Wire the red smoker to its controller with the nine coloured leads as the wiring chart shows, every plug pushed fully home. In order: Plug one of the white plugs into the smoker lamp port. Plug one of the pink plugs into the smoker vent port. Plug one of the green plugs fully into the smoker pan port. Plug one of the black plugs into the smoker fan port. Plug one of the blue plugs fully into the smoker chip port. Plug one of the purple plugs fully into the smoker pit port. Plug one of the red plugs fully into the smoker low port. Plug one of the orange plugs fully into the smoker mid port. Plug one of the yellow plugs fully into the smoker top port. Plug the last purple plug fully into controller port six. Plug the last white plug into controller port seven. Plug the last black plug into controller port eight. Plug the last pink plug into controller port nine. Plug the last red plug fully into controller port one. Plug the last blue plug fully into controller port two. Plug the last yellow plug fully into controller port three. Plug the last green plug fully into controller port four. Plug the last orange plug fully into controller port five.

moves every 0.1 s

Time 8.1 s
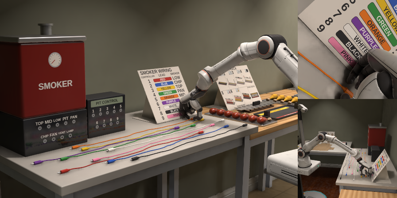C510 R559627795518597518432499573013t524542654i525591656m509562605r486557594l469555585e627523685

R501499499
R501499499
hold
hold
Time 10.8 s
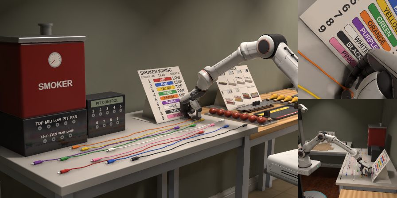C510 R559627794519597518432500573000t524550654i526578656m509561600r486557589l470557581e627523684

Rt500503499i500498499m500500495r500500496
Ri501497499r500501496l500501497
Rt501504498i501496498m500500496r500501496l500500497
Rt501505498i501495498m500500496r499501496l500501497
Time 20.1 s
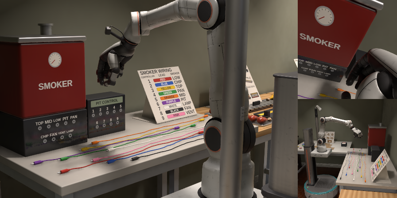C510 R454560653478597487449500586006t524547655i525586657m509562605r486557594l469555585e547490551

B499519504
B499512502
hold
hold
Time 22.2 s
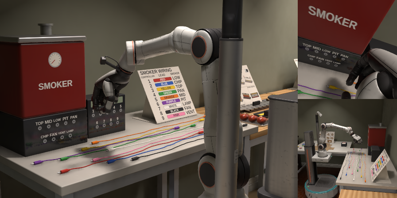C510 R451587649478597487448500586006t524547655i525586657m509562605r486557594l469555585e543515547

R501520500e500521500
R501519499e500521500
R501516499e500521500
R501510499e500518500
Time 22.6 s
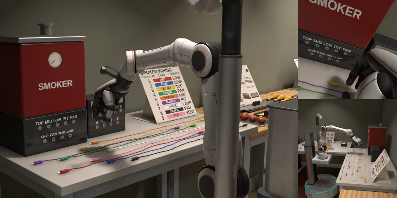C510 R451595649478597486448500586006t524547655i525586657m509562605r486557594l469555585e543524547

R501504500
hold
hold
hold
hold
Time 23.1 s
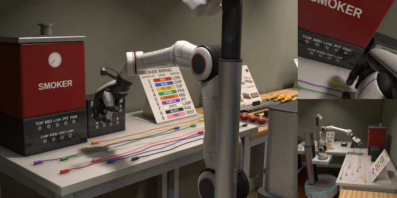C510 R451596649478597487448500586006t524547655i525586657m509562605r486557594l469555585e543526547

R498502500
R495506500
R491511501500499500500
R487517503
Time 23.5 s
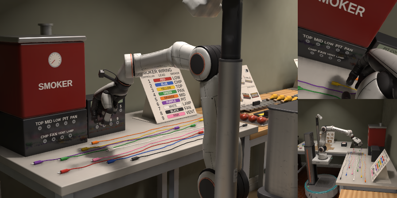C510 R449599650478597486448500585006t524547655i525586657m509562605r486557594l469555585e542527549

R481524505500498500500
R478529507501498501500
R480533509501498501500
R484533511
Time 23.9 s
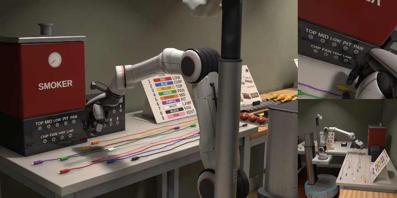C510 R440611653479597486445501584006t524547655i525586657m509562605r486557594l469555585e535530556

R490528512
R495521510
R498513507
R500508505
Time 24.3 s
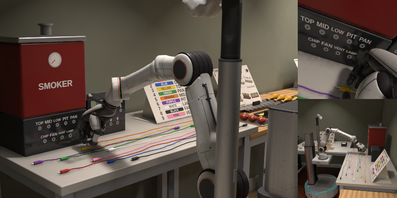C510 R436621658479597486445501584006t524547655i525586657m509562605r486557594l469555585e531532562

hold
R501501500
hold
hold
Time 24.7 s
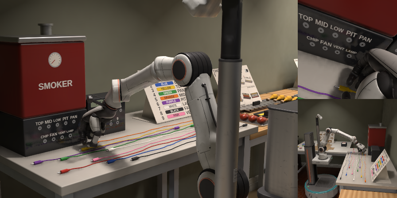C510 R436622658478597486445500584006t524547655i525586657m509562605r486557594l469555585e531533563

hold
R499500500
R498502501500499500500
R497503501
R497503501
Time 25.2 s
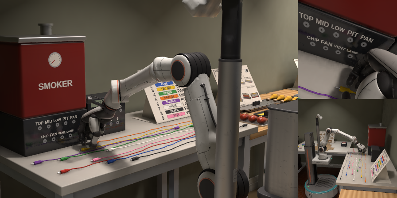C510 R435623659479597486445500583006t524547655i525586657m509562605r486557594l469555585e530533564

R497503501
R498503501
R498503501
R499503501
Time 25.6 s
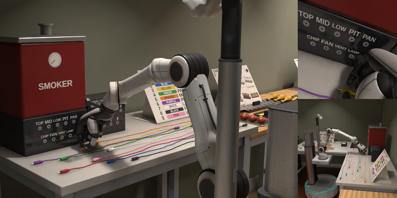C510 R433625660479597486445500583006t524547655i525586657m509562605r486557594l469555585e528534565

R499503500
R499502500
R500502500
R501503500
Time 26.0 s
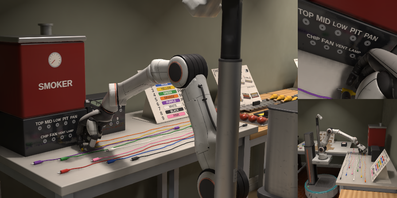C510 R433627660479597486445500583006t524547655i525586657m509562605r486557594l469555585e528535566

R501503499
R501503499
R501503499500499500500
R501499500500500500500
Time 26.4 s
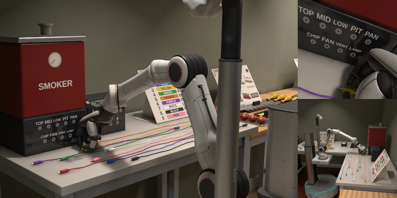C510 R433628660479597486444500583005t524547654i525586656m509562605r486557594l469555585e528535566

hold
hold
Rt500501500
hold
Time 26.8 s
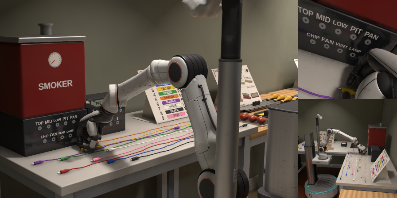C510 R433627660479597486445500583006t524547655i525586656m509562605r486557594l469555585e528535566

hold
hold
hold
R500499499t500503500i500497500
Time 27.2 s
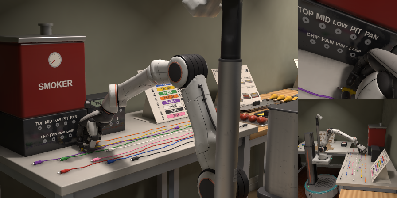C510 R433627660479597486445500583005t524547655i525586656m509562605r486557594l469555585e528535566

Rt500505500i500495500
hold
Rt500504500i501495500
Ri501495500
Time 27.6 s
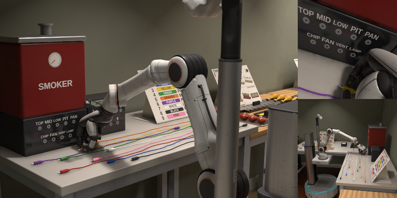C510 R433627660479597486445500583000t525552655i526582657m509562605r486557594l469555585e528535566

R501500500t500500499i500498499
Rt501504497i501494497m500500497r500500497l501501498
Rt501508496i502491495m500500495r500500496l501501496
R501500499t501509497r500500496
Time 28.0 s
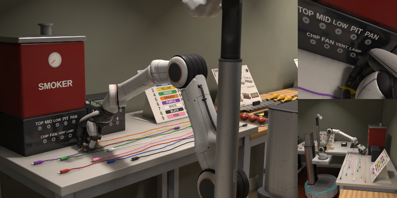C510 R433628660479597486445500583000t525552654i526580656m509562602r486557591l470556582e528535566

Ri501492496m500500495r500500496l501501496
Rm500500496r500500496l501501496
R501501500m500500496r500500496
R501501500500499500500m500500496r499501496l500501497
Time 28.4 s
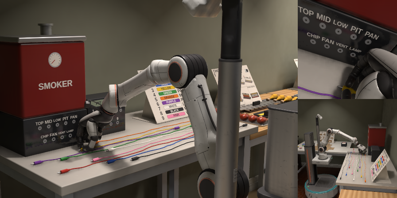C510 R433628660479597486445500583000t525552654i526579656m509562597r486557586l470557578e528535566

Rm500500496r499501496l500501497
Rm500500496r500501496l500501497
Rm500500496r500501497l500501497
hold
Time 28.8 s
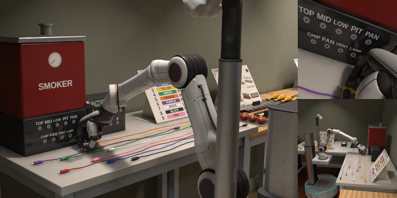C510 R433628660479597486444500583000t525552654i526579656m509562592r486558582l470558574e528535566

Rm500502498r499502498l500501498
hold
R501498500
R501495500m500500499r500502499
R501490499
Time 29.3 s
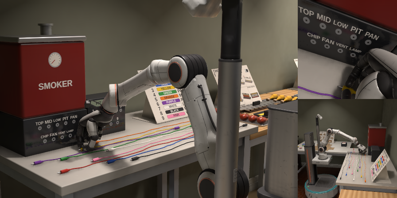C510 R433627660479597485444500583000t525553655i526579656m509564589r486560580l469559572e528535566

R500480497
R499473493
R498472480500498500500
R497476466500496500500
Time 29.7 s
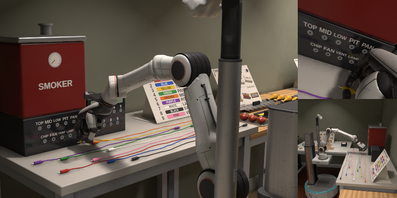C510 R432617656479597485443500582000t525553655i526579656m509564589r486561579l469559572e530532562

R495485454500495500500
R494494448500495500500
R494498445499495500500
R494499445499494500500
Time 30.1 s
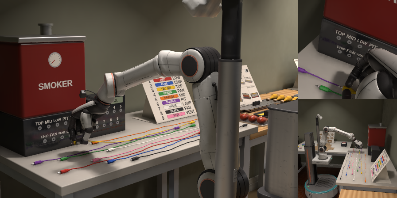C510 R430614634479597485438499578000t525553655i526579656m509564589r486561579l469559572e537528550

R495504449499494499500
R495511454499495499500
R497520469499497500500
R499525483499498500500
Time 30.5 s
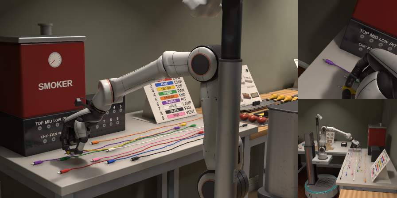C510 R427619615481597484433499574000t525553655i526579656m509564589r486561579l469559572e541526543

R500522494
R501516499
R501509500
R501506500
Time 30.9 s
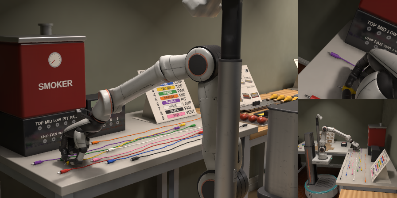C510 R427626614481597483432500573000t525553655i526579656m509564589r486561579l469559572e539527544

hold
hold
hold
Rt500506497i501494497
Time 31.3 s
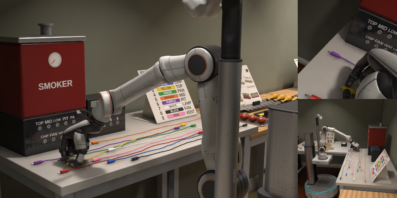C510 R427627614481597483432500573000t525553655i526579656m509564589r486561579l469559572e539527544

Rt500502499i500498499
Rt500499500i500501500
Rt500499500i500501500
Rt500498500i500502500
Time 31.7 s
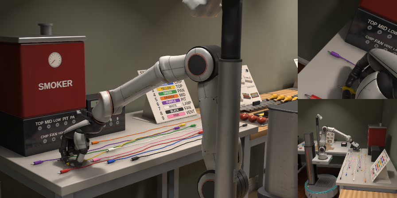C510 R427627614481597483432500573000t525551655i526581657m509564589r486561579l469559572e539527544

Rt500497500i500502500
Rt500493500i499507499m500499503r500499502l500499502
Rt500495500i499506500m500499508r500498506l500498505
Rm500500510r500495507l501497508
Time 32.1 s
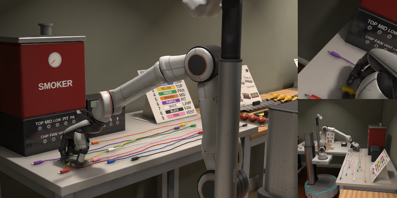C510 R427627614481597483432500573008t524545655i525587656m509563592r486560582l469558574e539527544

Rm500500509r500498508l501499506
R501498500m500499507r500500505l501500502
R501494500m500498505r500501505l500500502
R502488500m500500503r500500503l500500502
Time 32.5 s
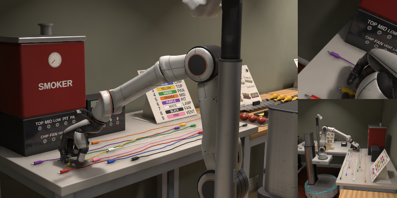C510 R427626614481597483432500573008t524545655i525588657m509561603r486558590l469557580e539527544

R504479502499500501500m500500503r500500503
R508472507r500499502l501500502
R519472518498500503500
R531479527497500505500l501499502
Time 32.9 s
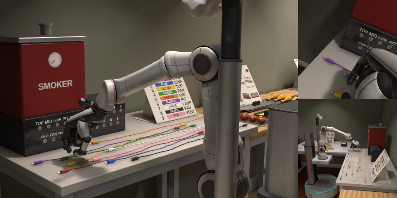C510 R431616617479596482432499573008t524545655i525588657m509561605r486557593l470557583e543526542

R538488534496500506500
R540496536496500506500
R541499538495500506500l500500501
R542499537495500506500
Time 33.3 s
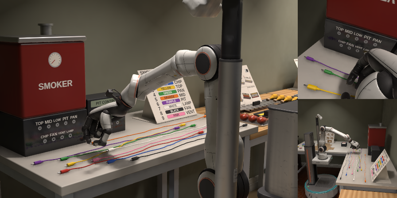C510 R447613632470592476432497573008t524545655i525588657m509561605r486557594l470556584e545526544

R542499538496500506500
R541500538496500506500
R536506537496500506500
R530511536497500505500
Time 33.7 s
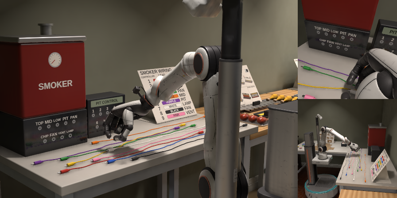C510 R464613649460587471432494573008t524545655i525588657m509561605r486557594l470556584e545528555

R513519527498500503500
R499523518
R493519509
R494510503
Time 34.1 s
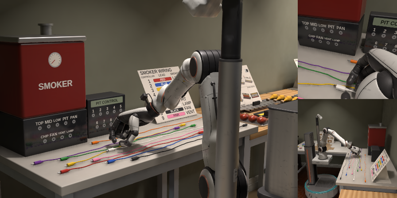C510 R466621658458585468432494573008t524545655i525588657m509561605r486557594l470556584e543531566

R497504500
hold
hold
hold
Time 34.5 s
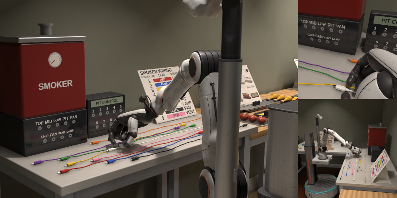C510 R466622659458585469433494574008t524545655i525588657m509561605r486557594l470556584e543532566

hold
hold
R500500498
hold
R500499499
